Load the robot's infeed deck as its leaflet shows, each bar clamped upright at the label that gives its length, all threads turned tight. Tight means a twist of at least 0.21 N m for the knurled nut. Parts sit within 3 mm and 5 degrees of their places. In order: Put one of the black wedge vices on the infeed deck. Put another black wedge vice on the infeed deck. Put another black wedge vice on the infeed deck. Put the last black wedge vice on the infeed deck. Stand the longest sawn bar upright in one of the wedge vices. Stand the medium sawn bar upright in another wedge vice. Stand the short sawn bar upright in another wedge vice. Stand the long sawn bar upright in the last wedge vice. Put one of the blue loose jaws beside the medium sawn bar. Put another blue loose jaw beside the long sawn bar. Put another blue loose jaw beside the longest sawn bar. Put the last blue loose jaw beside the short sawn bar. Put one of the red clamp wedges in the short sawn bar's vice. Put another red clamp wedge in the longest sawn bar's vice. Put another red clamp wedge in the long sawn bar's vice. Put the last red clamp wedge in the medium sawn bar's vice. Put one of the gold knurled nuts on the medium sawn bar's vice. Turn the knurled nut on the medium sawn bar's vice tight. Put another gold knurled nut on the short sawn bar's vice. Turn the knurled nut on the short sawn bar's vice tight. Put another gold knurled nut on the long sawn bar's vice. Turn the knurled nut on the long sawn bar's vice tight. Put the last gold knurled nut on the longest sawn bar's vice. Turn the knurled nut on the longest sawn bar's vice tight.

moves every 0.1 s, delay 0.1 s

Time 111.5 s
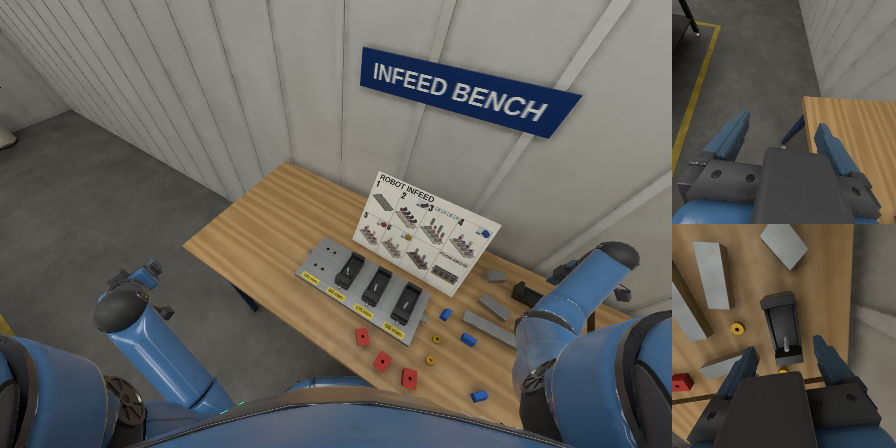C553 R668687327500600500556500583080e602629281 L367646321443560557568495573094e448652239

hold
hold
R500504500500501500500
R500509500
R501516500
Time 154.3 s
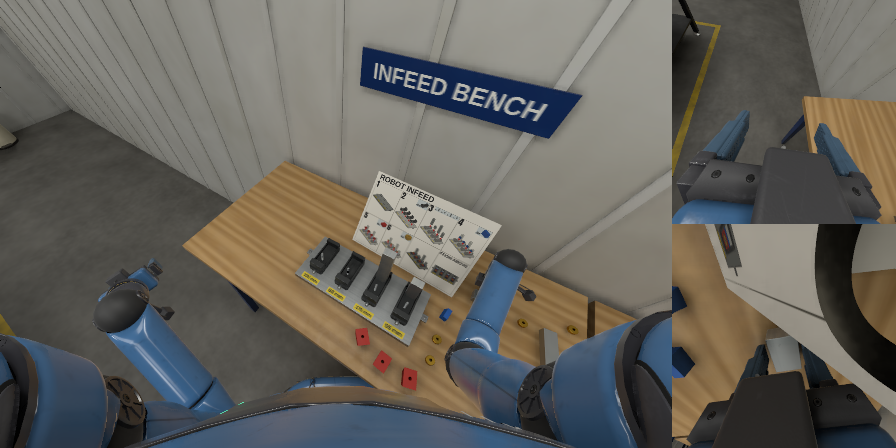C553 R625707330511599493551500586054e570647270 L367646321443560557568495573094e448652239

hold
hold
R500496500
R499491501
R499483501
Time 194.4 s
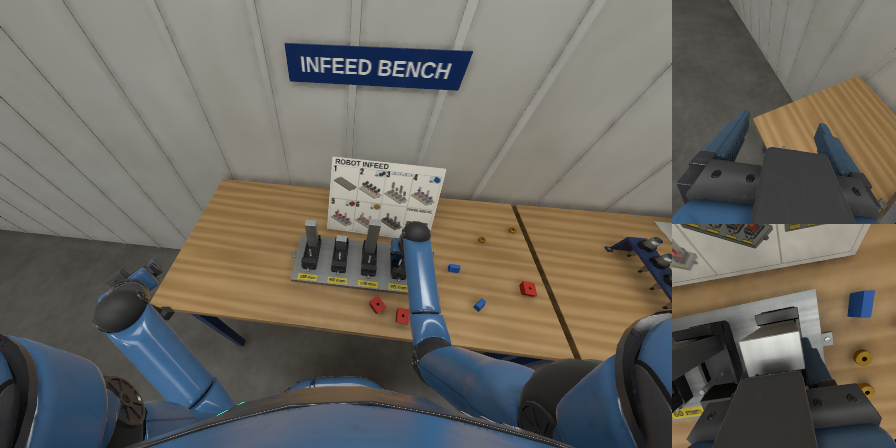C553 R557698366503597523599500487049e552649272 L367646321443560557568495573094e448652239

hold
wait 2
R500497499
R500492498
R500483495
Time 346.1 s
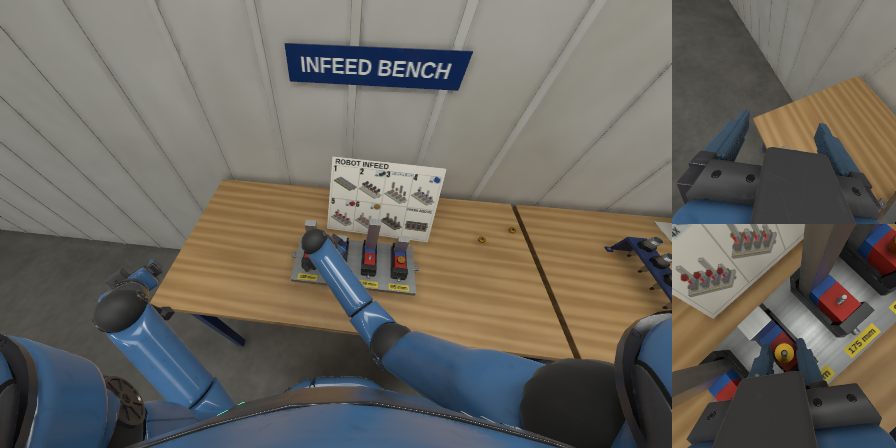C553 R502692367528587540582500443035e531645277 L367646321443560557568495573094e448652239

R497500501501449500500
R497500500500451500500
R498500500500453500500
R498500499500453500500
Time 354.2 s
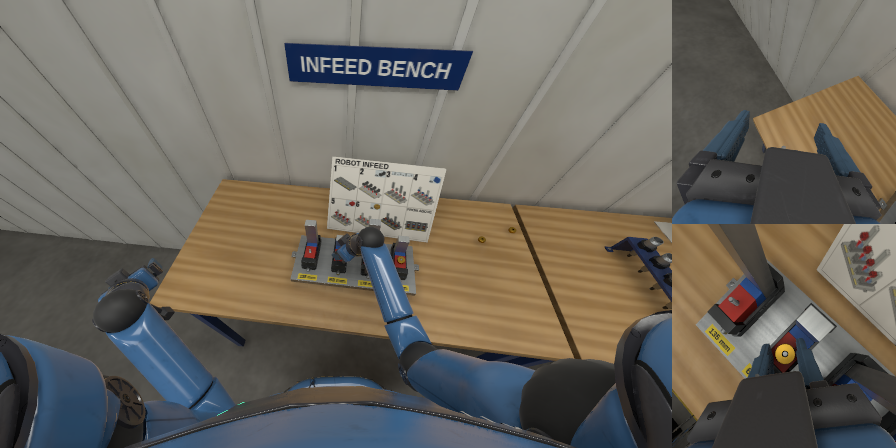C553 R500692366460587530561500579035e545649271 L367646321443560557568495573094e448652239

R500499499500477500500
R500499499500500500500
R500500500500521500500
R501500501500536499500
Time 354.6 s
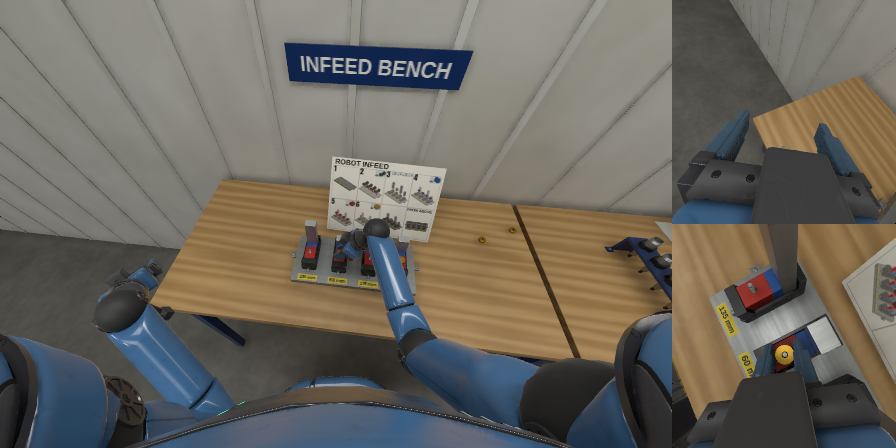C553 R500692366455587522545501589027e545647276 L367646321443560557568495573094e448652239

R502500501500545499500
R502500501500547500500
R502500500500547500500
R502500500500547500500
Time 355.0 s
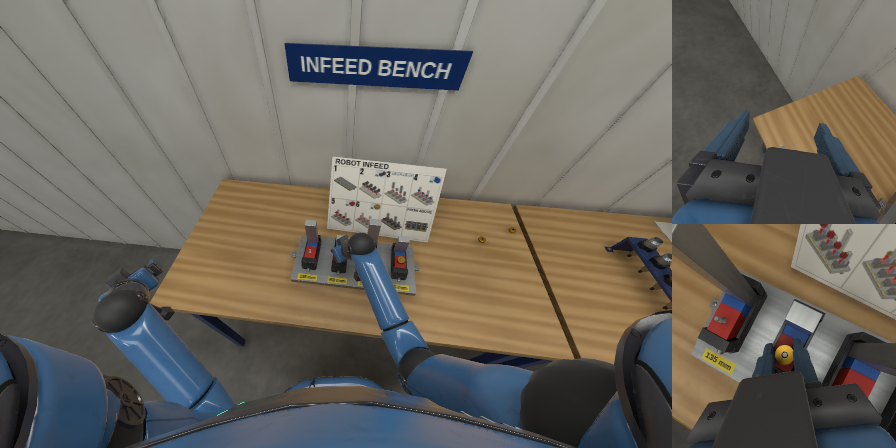C553 R501692367479587545591500542027e544650268 L367646321443560557568495573094e448652239

R502500499500548500500
R502500499500549501500
R502501498500551501500
R502501498500553500500
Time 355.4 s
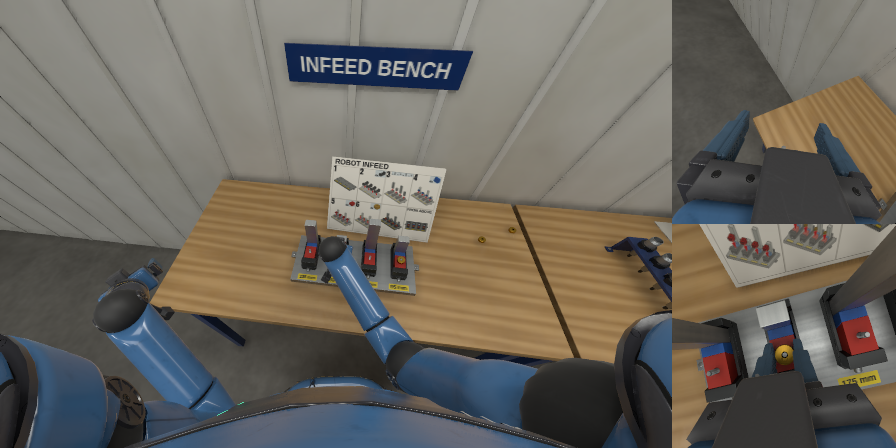C553 R502692367515587548595500470027e537648271 L367646321443560557568495573094e448652239

R501501497499553500500
R501501497500553501500
R500501497500553501500
R500500497500547500510
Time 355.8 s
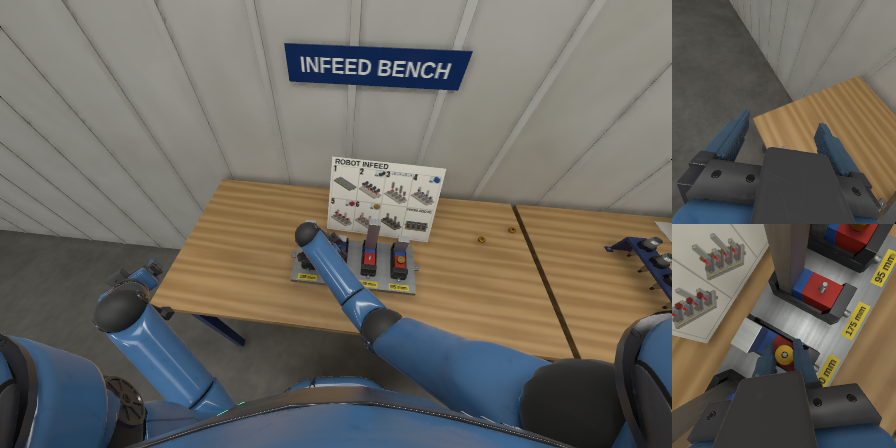C553 R503692366545587522545500411027e524639286 L367646321443560557568495573094e448652239

R499500497500537500508
R499500498500523500500
R499500499500510501500
hold
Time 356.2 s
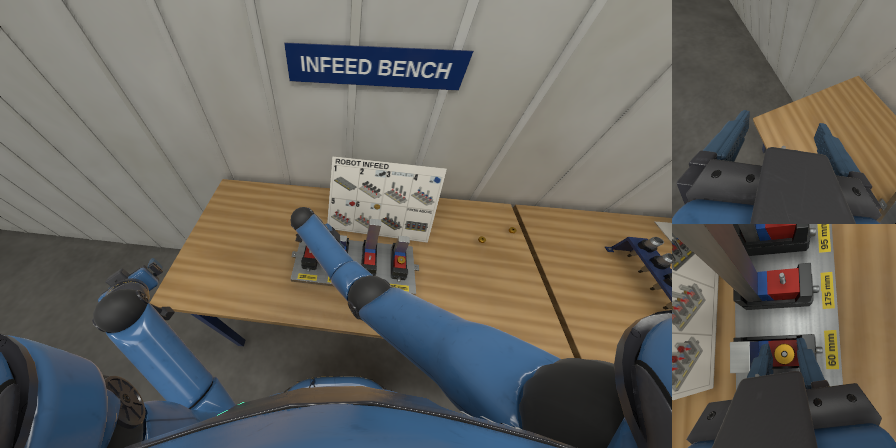C553 R503692365550586500499500400035e517627299 L367646321443560557568495573094e448652239

hold
hold
hold
hold
hold
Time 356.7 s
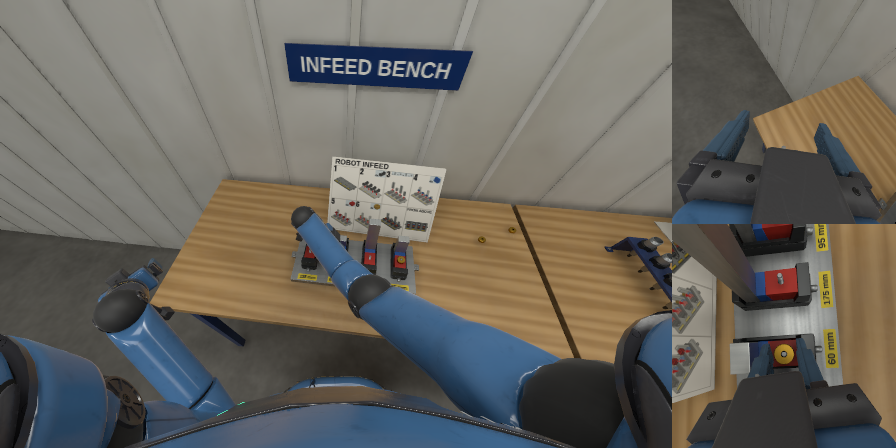C553 R503692365550587499499500400035e517626300 L367646321443560557568495573094e448652239

hold
R500499500500489500500
R500500501500477500500
R500501501500464500500
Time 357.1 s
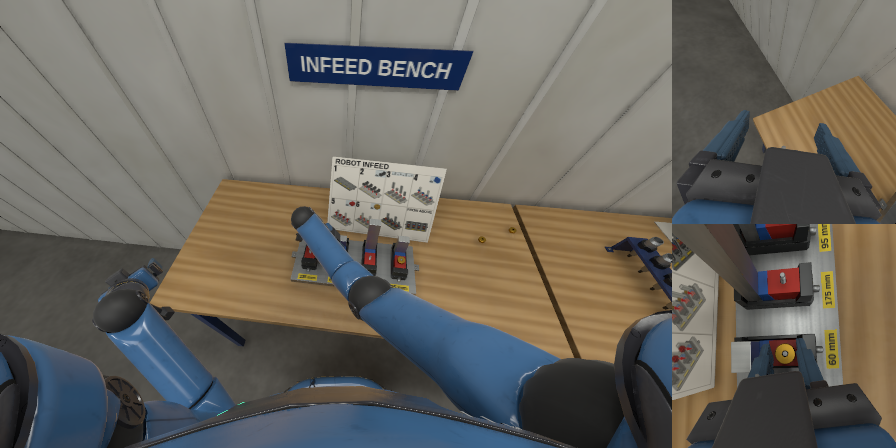C553 R503692365549587503505500400035e518628298 L367646321443560557568495573094e448652239

R499500502500454500500
R499500501500450500500
R499500502500449500500
R499500502501449500500
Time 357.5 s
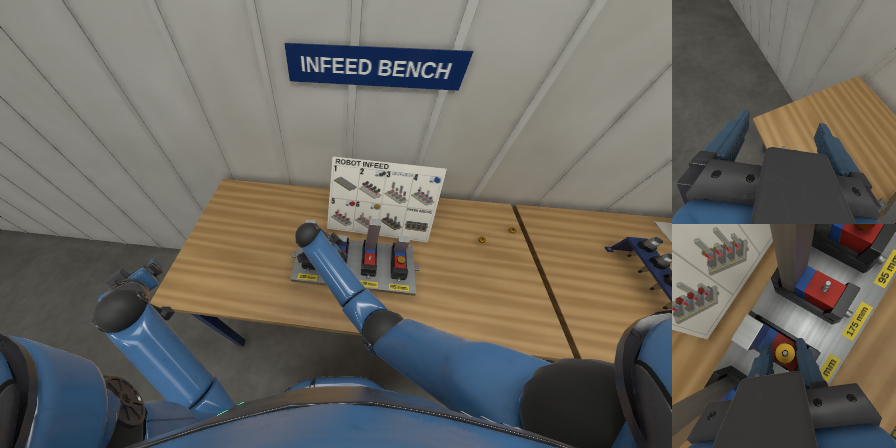C553 R502692366538587531564500423035e526641283 L367646321443560557568495573094e448652239

R498500501501449500500
R498500501500450500500
R498500501500451500500
R497500500501452500500
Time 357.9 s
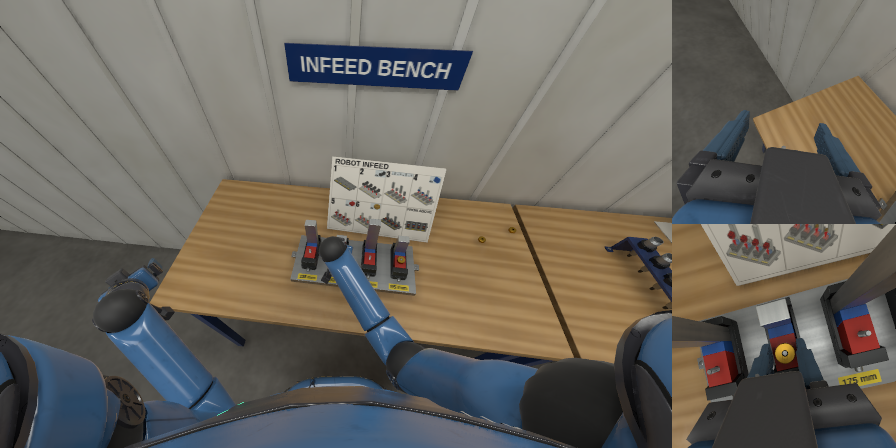C553 R501692367505587549599500489035e538648270 L367646321443560557568495573094e448652239

R497500499501454500465
R498500499501460500500
R499499500500469500500
R500500500500489500500
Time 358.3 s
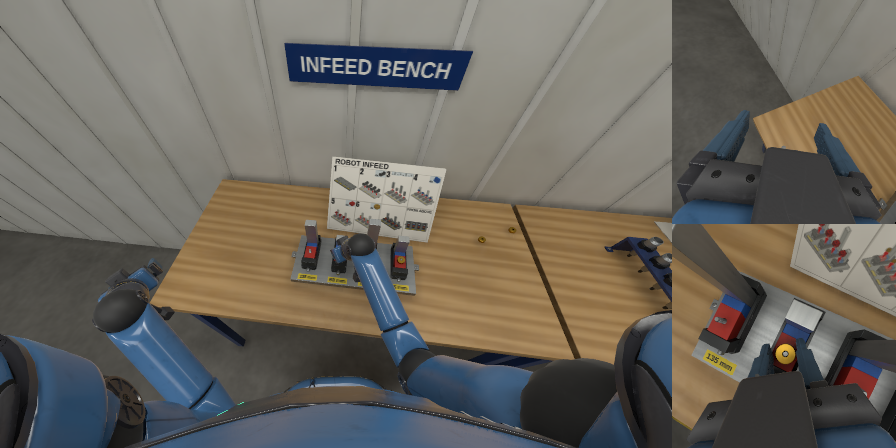C553 R500692367473587542584500554034e544650268 L367646321443560557568495573094e448652239

R500500500500511500500
R501500501500529499500
R501500501500540499500
R502500500500545500500
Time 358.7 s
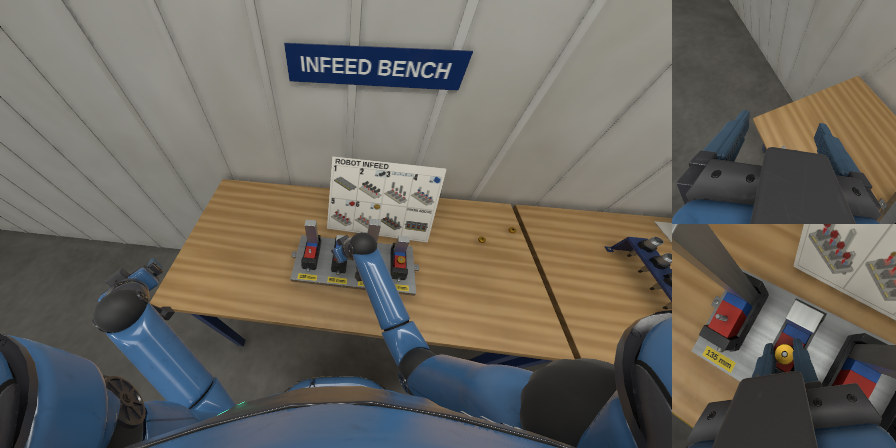C553 R501692367477587544589500546027e544650267 L367646321443560557568495573094e448652239

R502500500500547500500
R502500499500549500500
R502500499500550500500
R502500499500551500500
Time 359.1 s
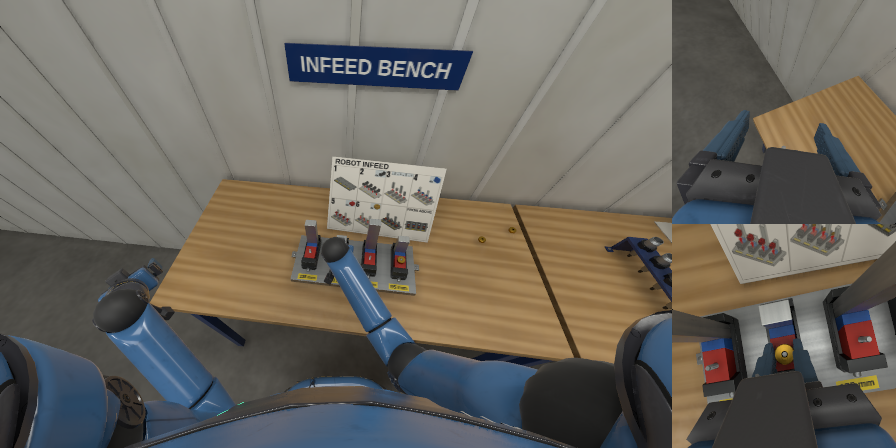C553 R502692367512587548597500477027e537648271 L367646321443560557568495573094e448652239

R501500498500552500500
R501500498500551500500
R501500498500551501500
R500500497500546501510
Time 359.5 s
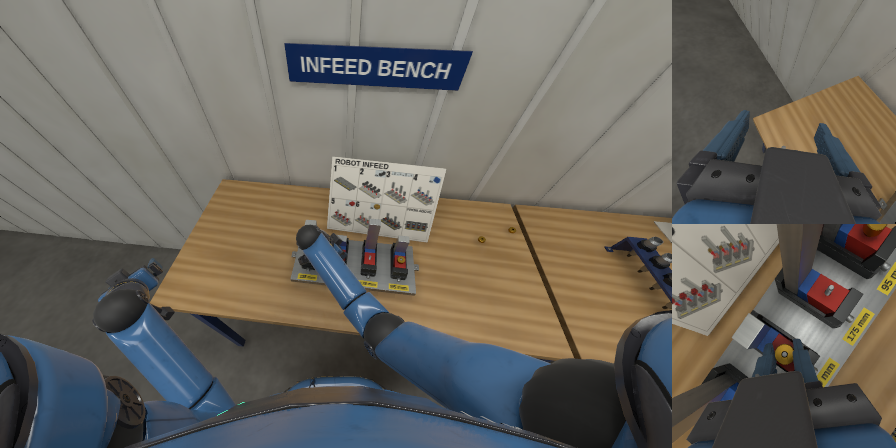C553 R503692366543586526553500415027e524639286 L367646321443560557568495573094e448652239

R500500498500536500508
R499500499500519500500
R499500500500496500500
R500499500500475501500
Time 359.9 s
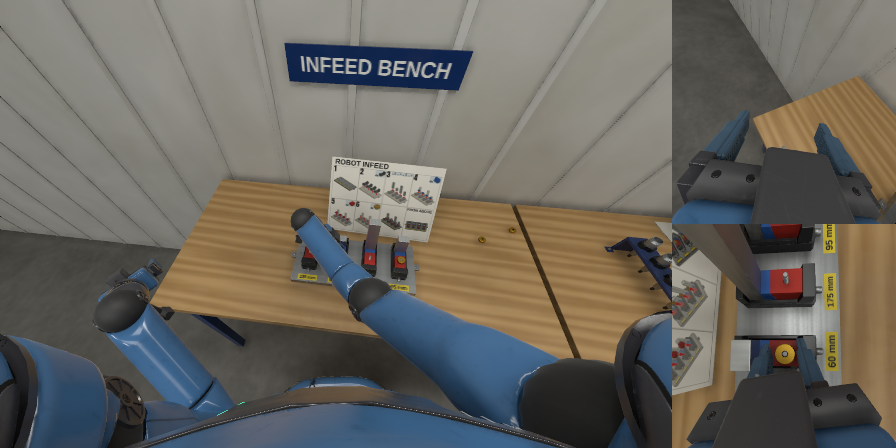C553 R503692365550586502504500400035e517627299 L367646321443560557568495573094e448652239

R500499500500460501500
R500500501500451500500
R500500502500449500500
R499500503500449500500
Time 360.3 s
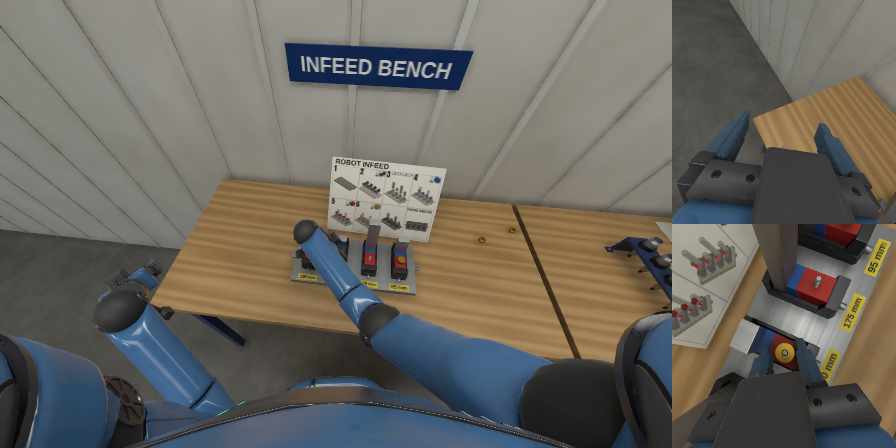C553 R502692366541587527554500416035e524639285 L367646321443560557568495573094e448652239

R498500502501449500500
R498500501501449500500
R498500501500450500500
R498500500500451500500
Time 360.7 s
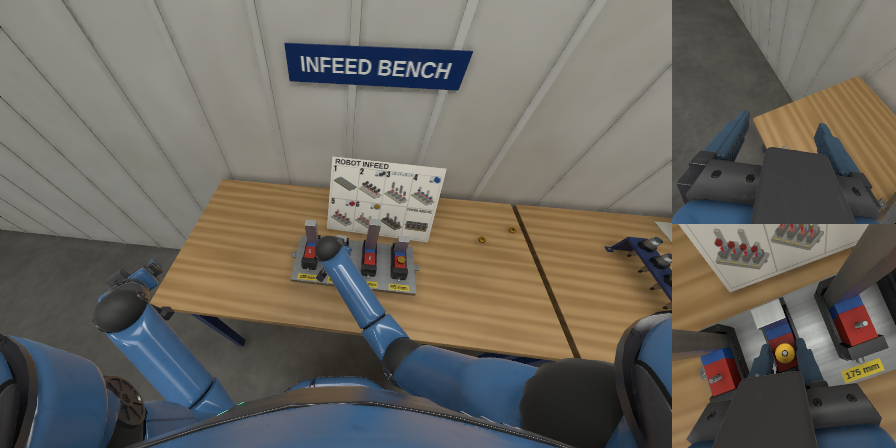C553 R501692367511587548598500478035e537648270 L367646321443560557568495573094e448652239

R497500499501453500500
R498500499501456500465
R498500500500463500500
R499500500500475500500
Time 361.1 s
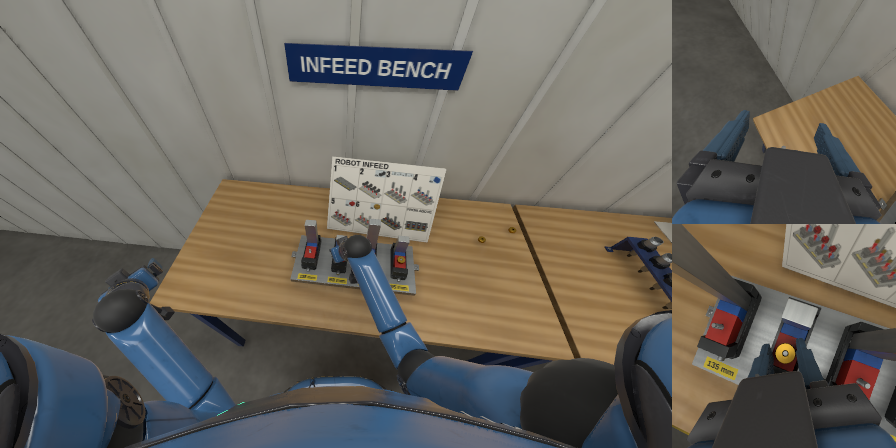C553 R500692367476587544588500547035e544650267 L367646321443560557568495573094e448652239

R500500500500498500500
R501500500500519500500
R501500500500534499500
R502500500500543499500
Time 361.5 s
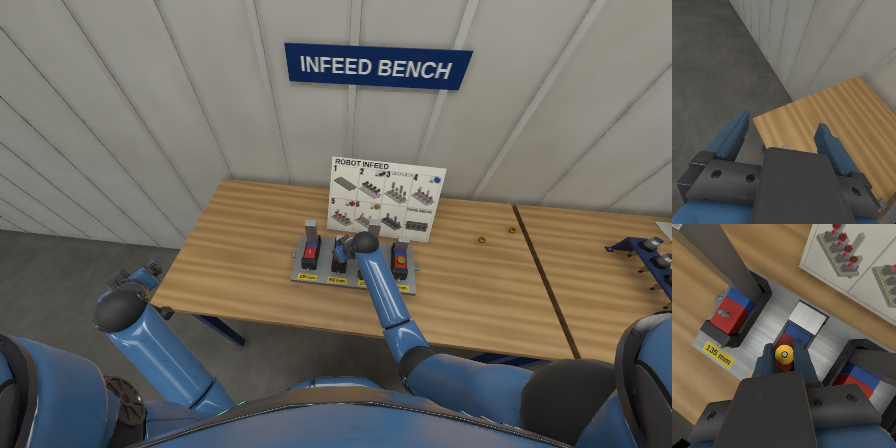C553 R500692367473587542585501553027e544650267 L367646321443560557568495573094e448652239

R502500500500547500500
R502500500500548500500
R502500499500549501500
R502500499500550501500
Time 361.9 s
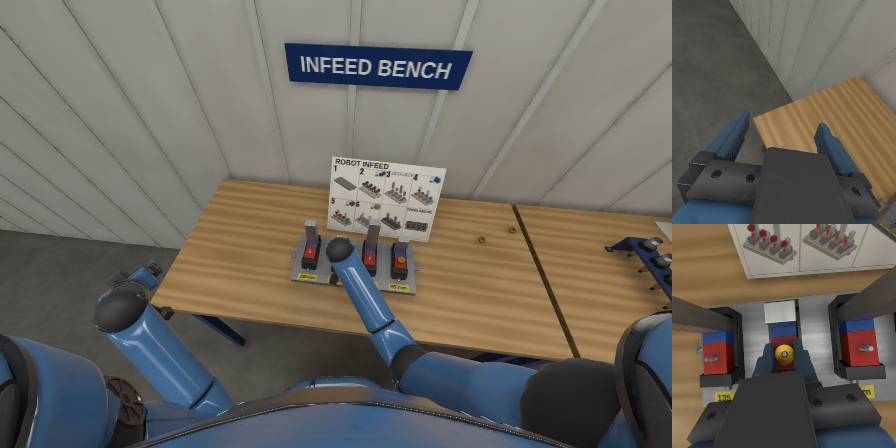C553 R502692367507587549599499488027e538648270 L367646321443560557568495573094e448652239

R502500498500551500500
R501500498500551500500
R501501498500552500500
R500500497500551500510
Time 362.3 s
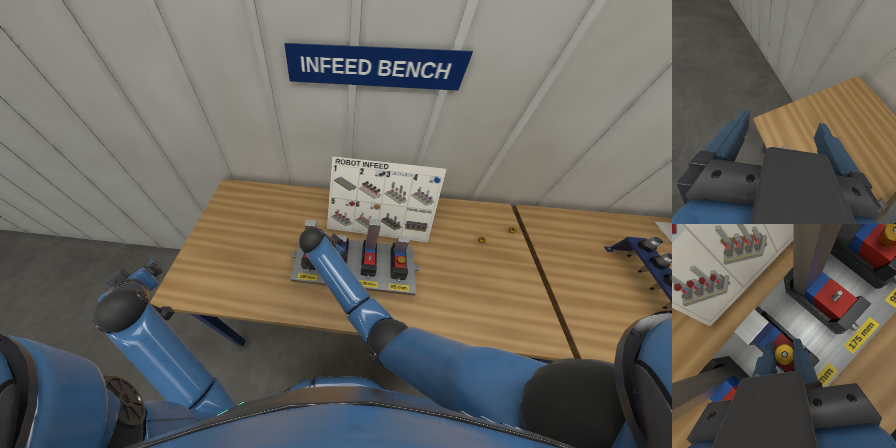C553 R503692367539587531563500422027e526641283 L367646321443560557568495573094e448652239

R500500497500542500508
R499500498500531500500
R499500499500510501500
R499500500500487501500
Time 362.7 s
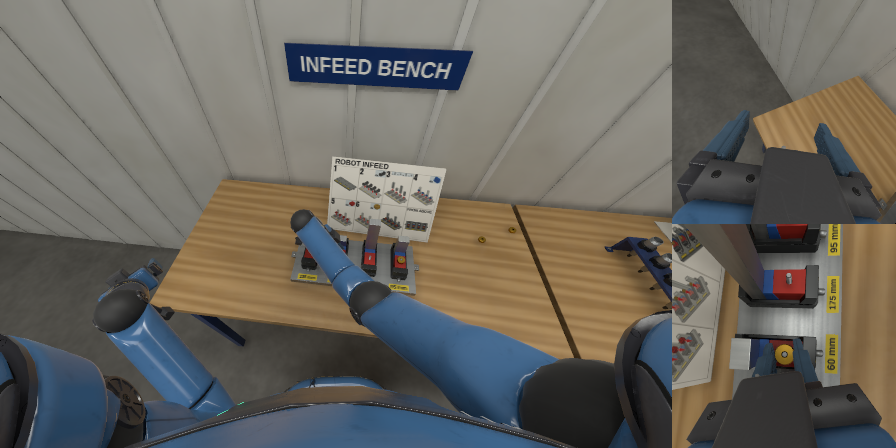C553 R503692365550586502505500400028e517628299 L367646321443560557568495573094e448652239

R500500501500468500500
R500499502500455500500
R500499501500450500500
R499500501500449500500
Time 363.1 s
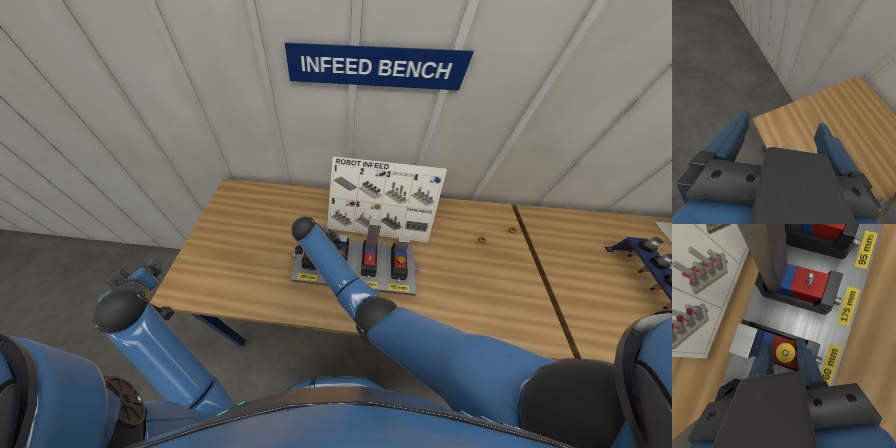C553 R502692366544587522545500410035e523637288 L367646321443560557568495573094e448652239

R499501502501449500500
R498501502501449500500
R498500502500450500500
R498499501500451500500
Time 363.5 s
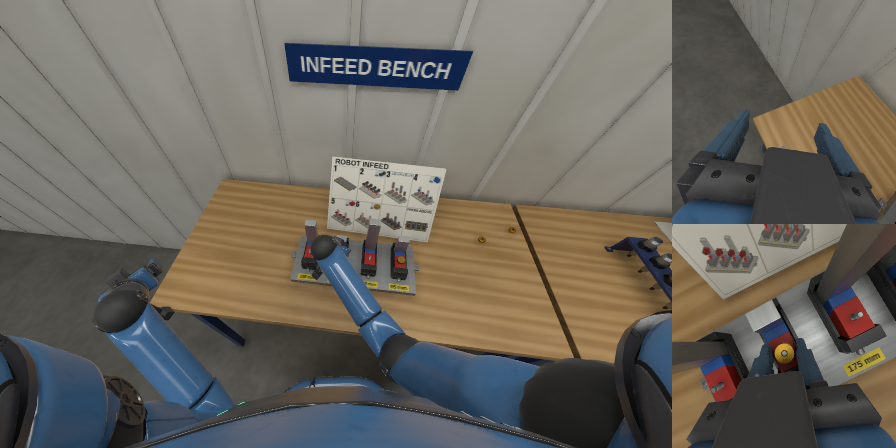C553 R502692367516587547594500467035e535647272 L367646321443560557568495573094e448652239

R498500500500452500500
R498500499501453500500
R498500499501458500465
R498500500500466500500
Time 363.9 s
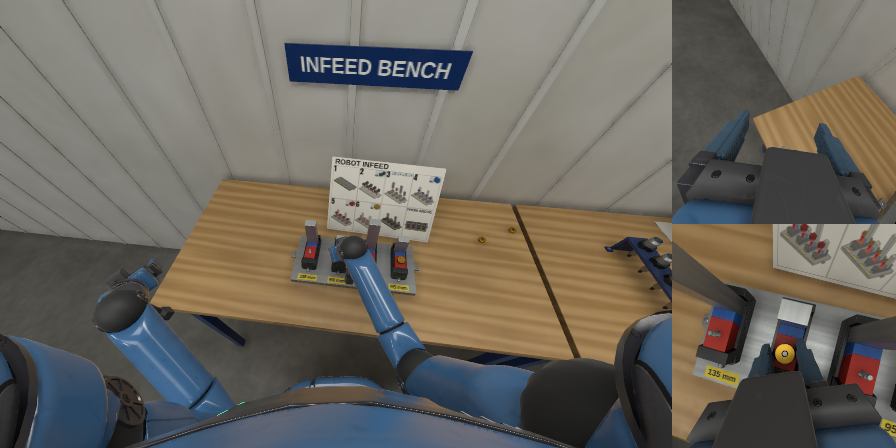C553 R501692367481587546592500538035e543650267 L367646321443560557568495573094e448652239

R498500500500478500500
R499499500500491500500
R500500499500498500500
hold
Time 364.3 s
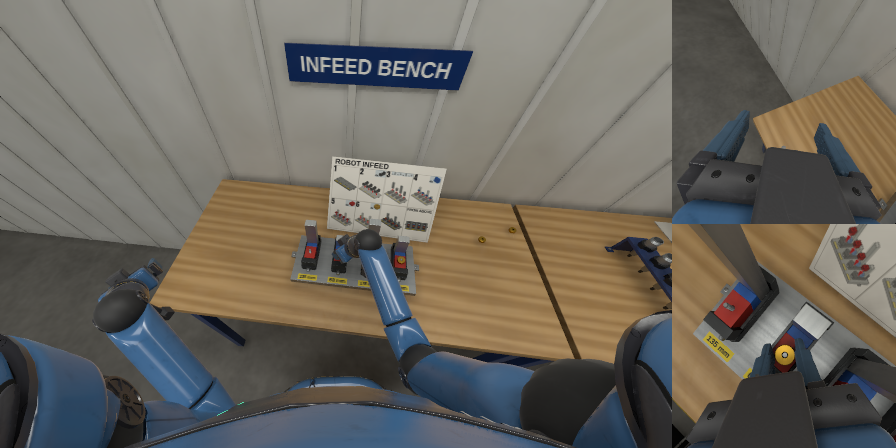C553 R500692366466587537574500567028e544649269 L367646321443560557568495573094e448652239

hold
hold
hold
R500499499500510500500
R501499499500523500500
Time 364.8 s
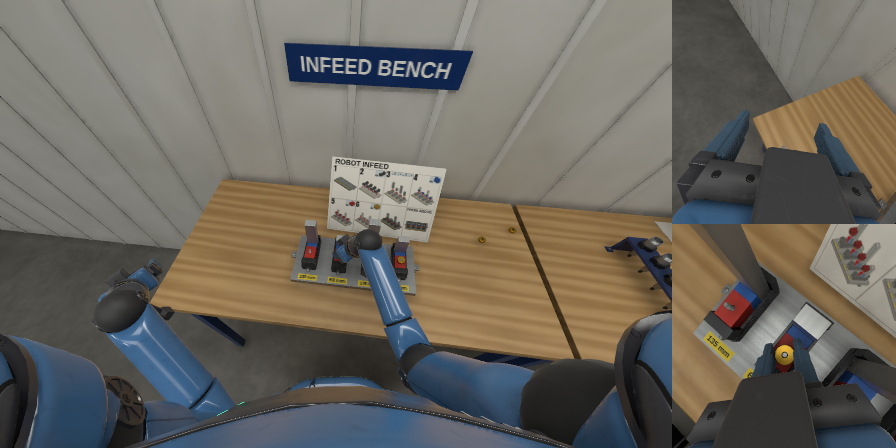C553 R500692367466586537574500568027e544649269 L367646321443560557568495573094e448652239

R501499499499534500500
R502499499499542500500
R501499499500546500500
R501499499500548500500
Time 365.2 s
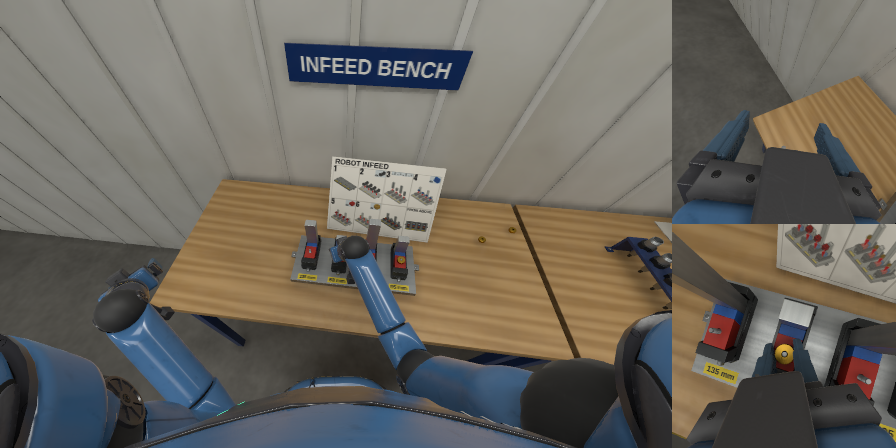C553 R501692367487587548597500526027e542650267 L367646321443560557568495573094e448652239

R502499499500550501500
R502500499500552501500
R502500499500552500500
R502499499500552500500
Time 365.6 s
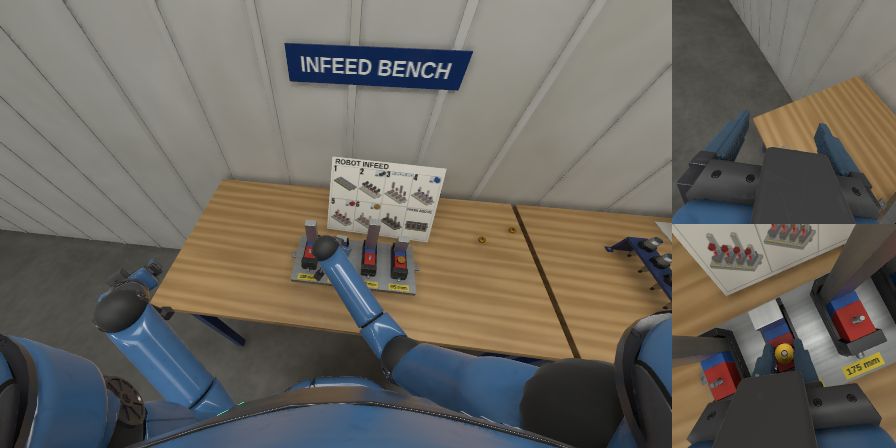C553 R502692366523587544589500454028e533646275 L367646321443560557568495573094e448652239

R502499498500551500500
R502499498500551500500
R501499497500544500500
R501499498501533500500
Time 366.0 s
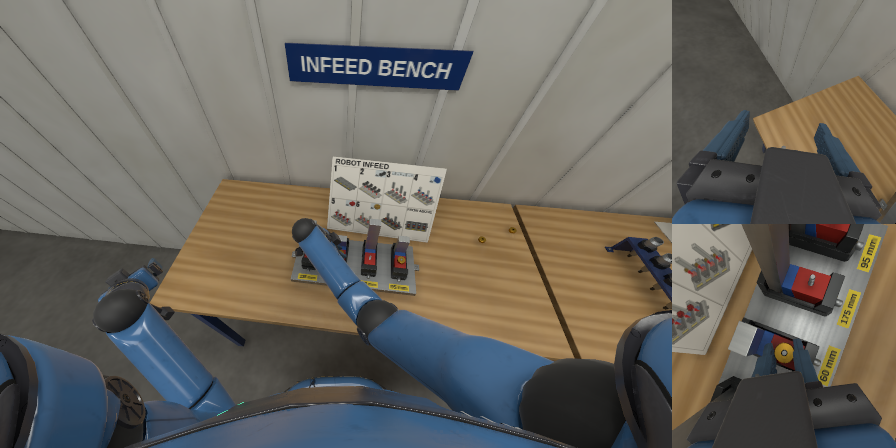C553 R503692365548587514530499405028e520634292 L367646321443560557568495573094e448652239

R501499498500519500500
R500499498500507500500
R500499499
hold
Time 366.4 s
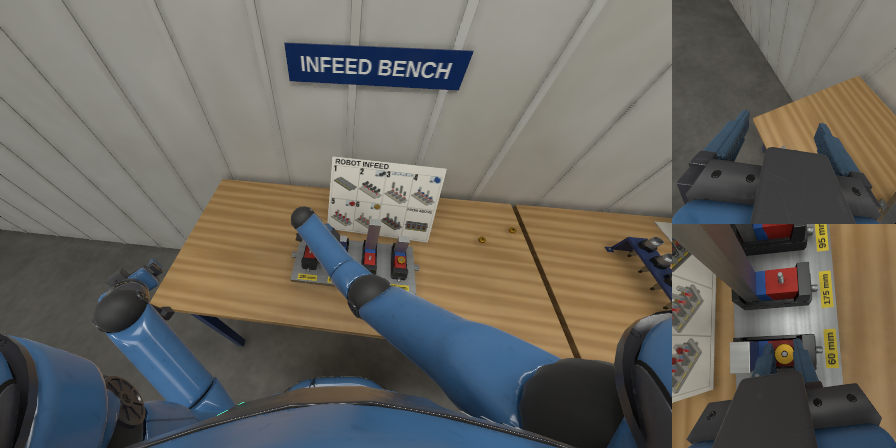C553 R503692365550587499499500400027e517626300 L367646321443560557568495573094e448652239

R500499499500500500510
R500499499500500500508
hold
hold
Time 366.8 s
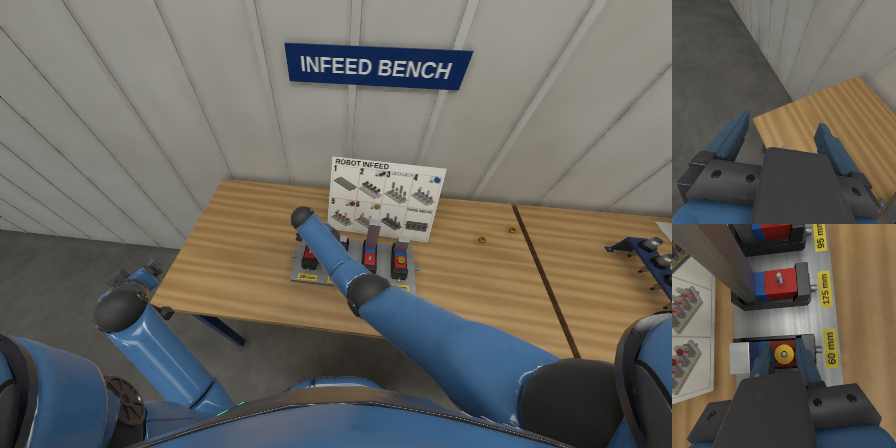C553 R503692365550586499498500400037e516626300 L367646321443560557568495573094e448652239

hold
R500499501500491501500
R499499502500479501500
R500501501500465500500
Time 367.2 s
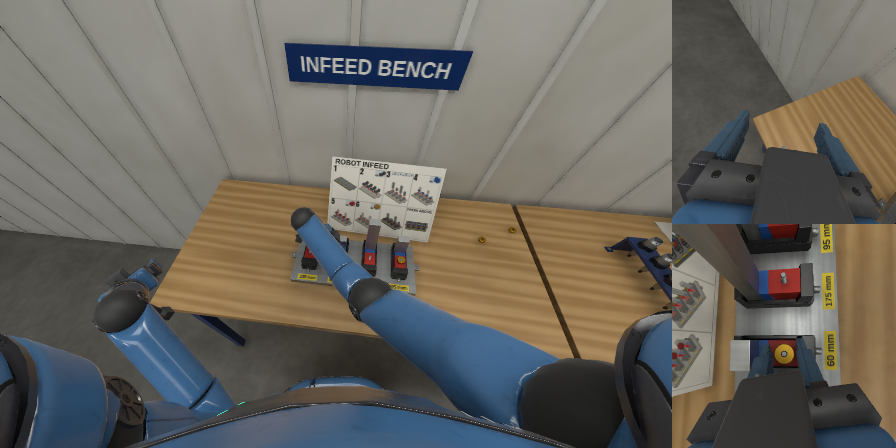C553 R503692365549587503508499400035e517628299 L367646321443560557568495573094e448652239

R500500501500452500500
R500500502501446500500
R499500502501444500500
R498500502500445500500
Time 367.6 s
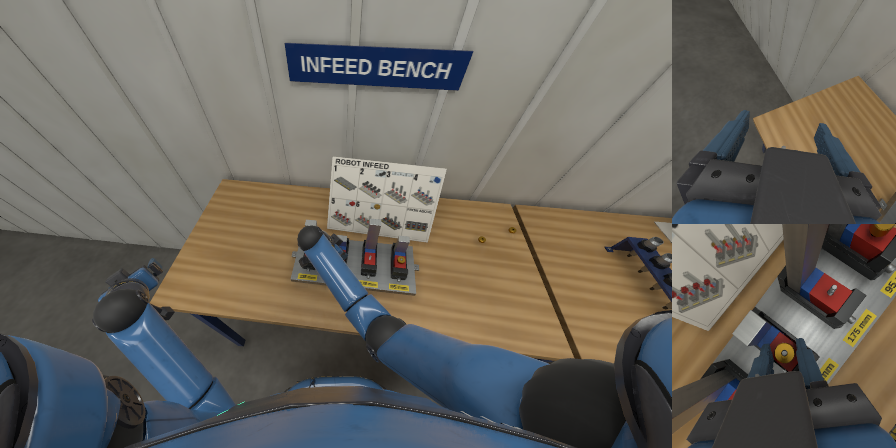C553 R502692366534587535572500431035e527641283 L367646321443560557568495573094e448652239

R498500502500446500500
R498500501501448500500
R497500500501451500500
R497500500501456500465
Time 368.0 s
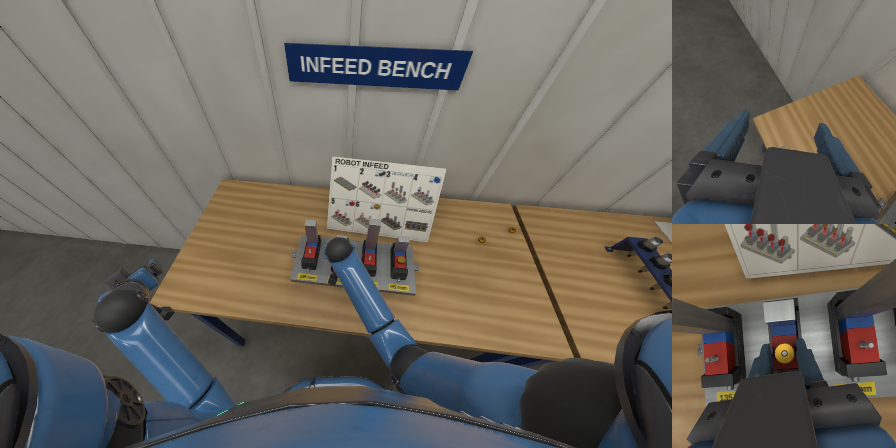C553 R501692366498587549600500504035e539649269 L367646321443560557568495573094e448652239

R498500500500463500500
R499500499500476500500
R500500500500500500500
R500500500500521499500
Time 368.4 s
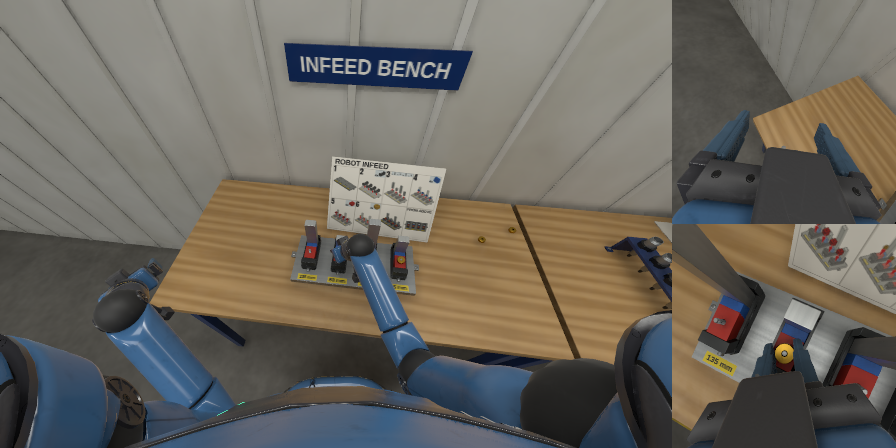C553 R500692366476587544589501546027e543650267 L367646321443560557568495573094e448652239

R501500500500536499500
R502500499500545500500
R502500499500550500500
R502500499500552500500
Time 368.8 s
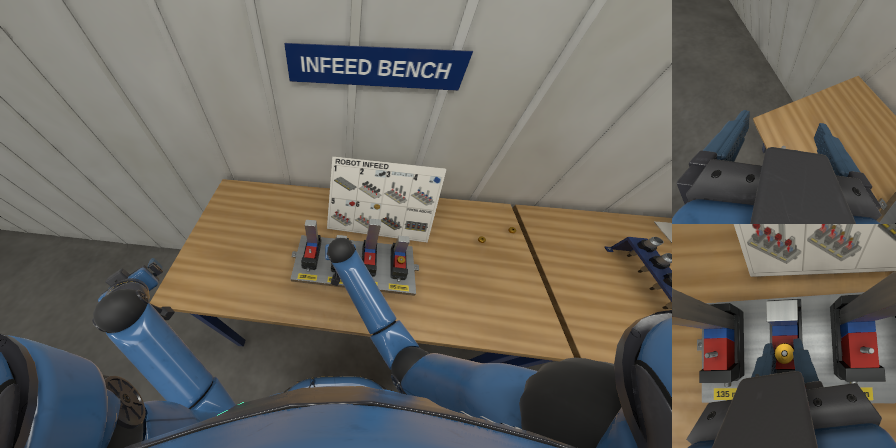C553 R501692367505587550600500491027e540649268 L367646321443560557568495573094e448652239

R502500499500554501500
R502500499500556500500
R502499498500557500500
R502499498500557500500
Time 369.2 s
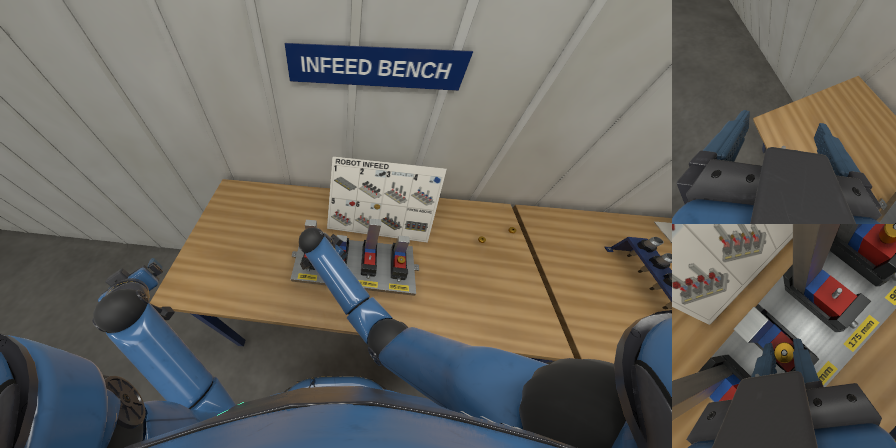C553 R502692366539587530562500421028e528642281 L367646321443560557568495573094e448652239

R502499498500548500500
R501498498500536500500
R501498498500521500500
R500498499501508500500
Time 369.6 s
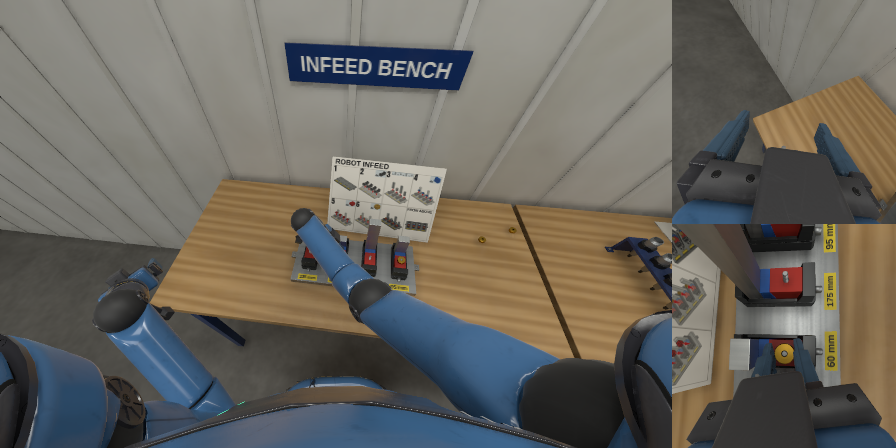C553 R503692365550587500502499400028e517628298 L367646321443560557568495573094e448652239

hold
hold
R500498499500500500510
hold
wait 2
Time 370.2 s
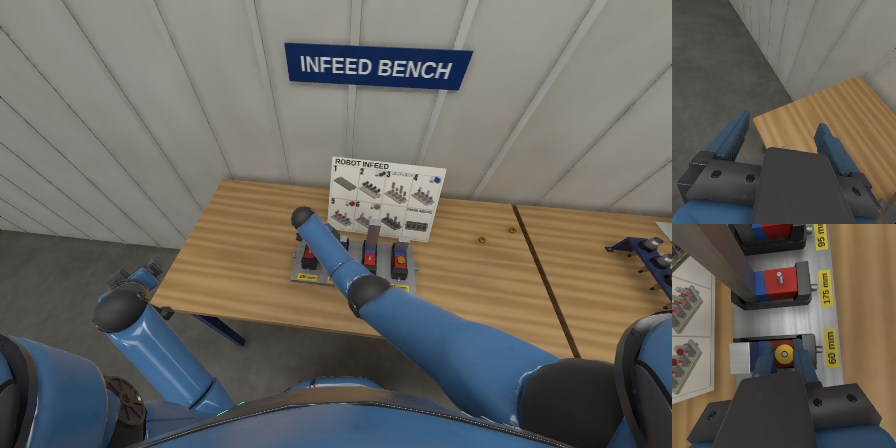C553 R503692365549587499498500400027e517626300 L367646321443560557568495573094e448652239

hold
hold
hold
hold
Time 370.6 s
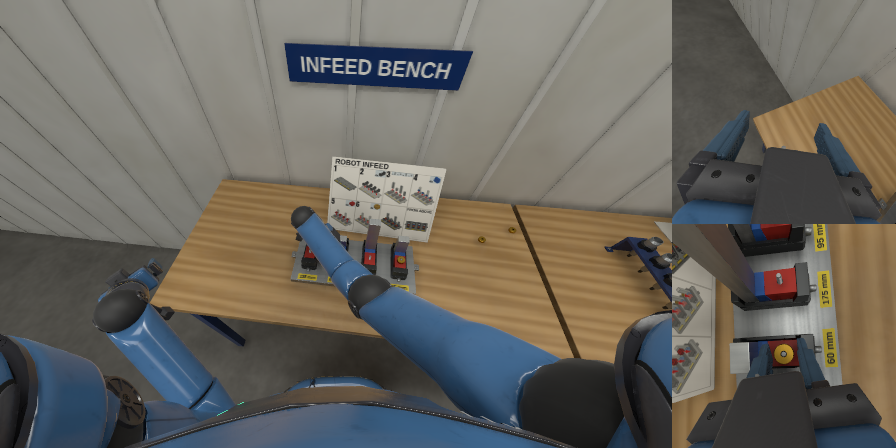C553 R503692365550587499498500400037e517626300 L367646321443560557568495573094e448652239

hold
R499497500
R498493500
R497484499
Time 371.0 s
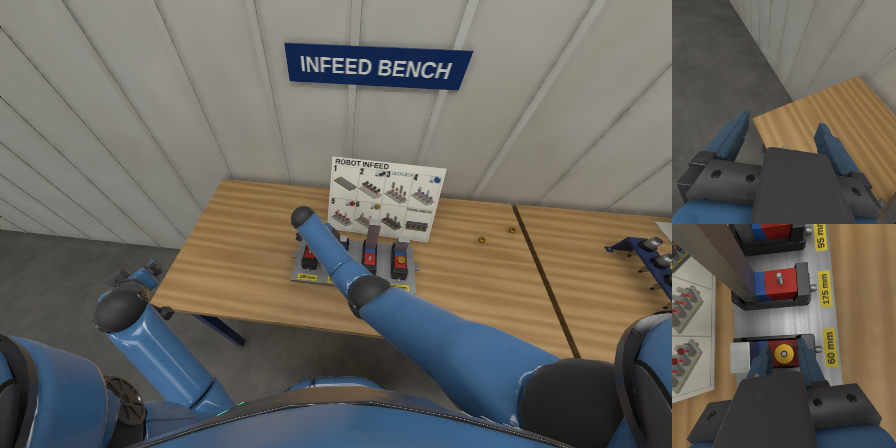C553 R503692365550587499498500400037e517626300 L367646321443560557568495573094e448652239

R497477498500499500500
R504478496501498502500
R513483493503497504515
R523488489506495506500
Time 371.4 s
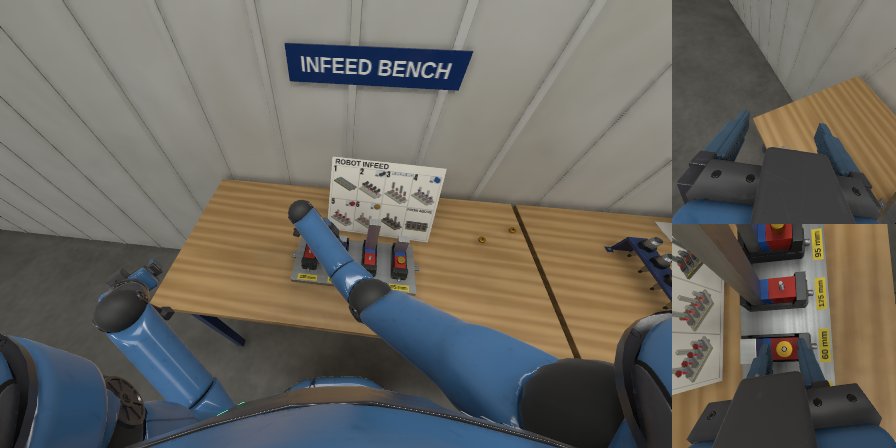C553 R502683364548588501500501400037e518629297 L367646321443560557568495573094e448652239

R530492486507493508500
R539492482507492509500
R548491478505491508500
R554490478503491507500
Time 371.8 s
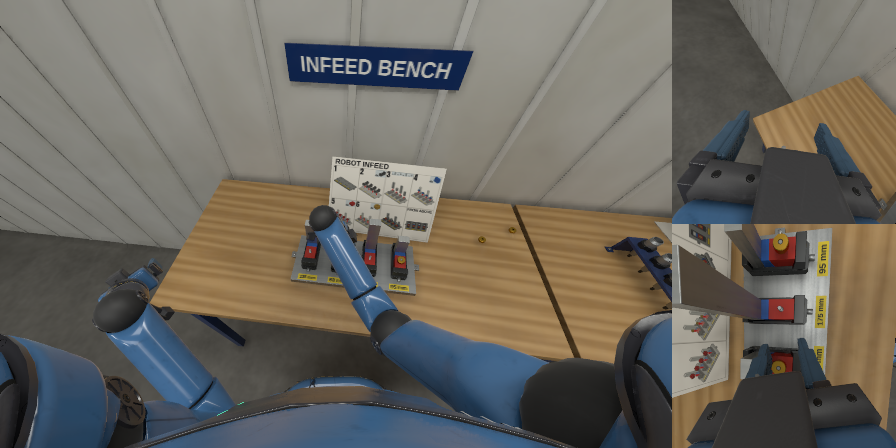C553 R514679359537592514509511401046e531642283 L367646321443560557568495573094e448652239

R556489480502492506500
R558488486500492503500
R561488493499492501500
R562489497498492501500
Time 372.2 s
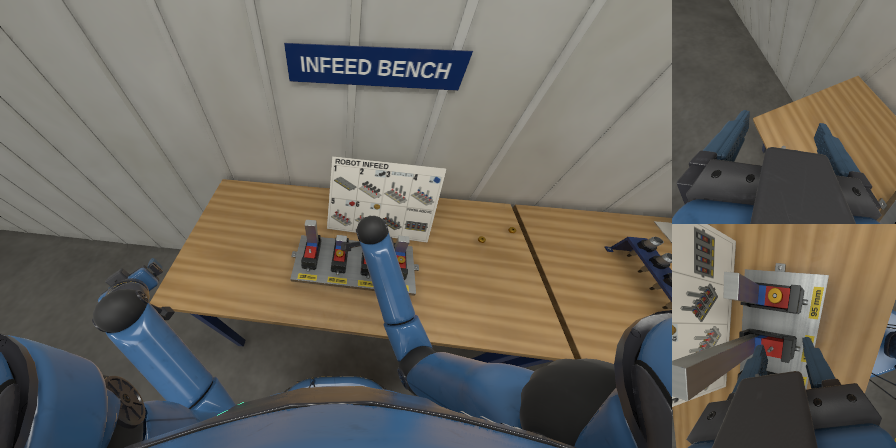C553 R538674351526594521521516403052e545650268 L367646321443560557568495573094e448652239

R561490498498492500500
R561491495498492499500
R560492491498493499500
R553497489497495499500
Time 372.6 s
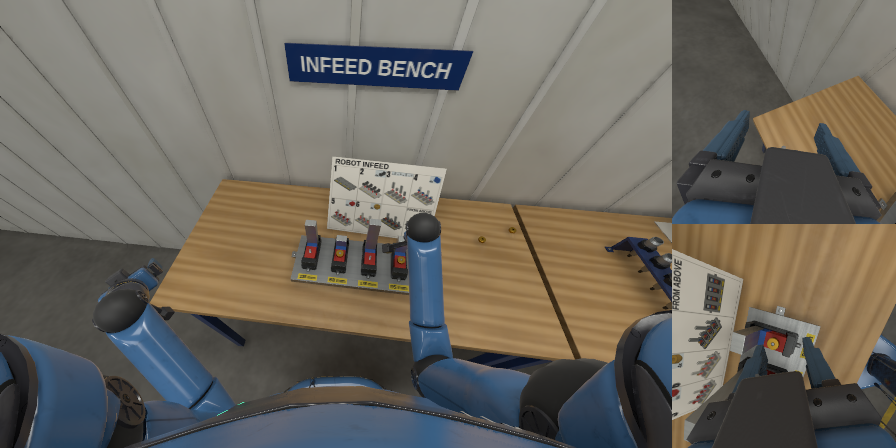C553 R565669349522595521533514406052e552650265 L367646321443560557568495573094e448652239

R542502489496497499500
R528504492497498499500
R515504496498500500500
R507502498
